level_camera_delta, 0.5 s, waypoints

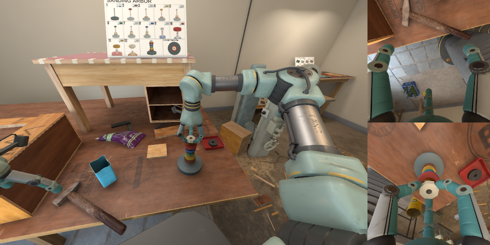R 32 358 418, 0 100 0, 91 0 41, 34, tips 0 -25 146, 22 12 146, -21 13 145. L -401 316 135, 0 100 0, 91 0 42, 142, tips 0 82 147, 71 -41 147, -71 -41 147. Base. Head -25 33. Camera 1301, 0 55 84, 100 0 0

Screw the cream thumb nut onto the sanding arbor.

R500499500500645500485t500517493i479490489m519488490 L500500500500500500500 B500500500
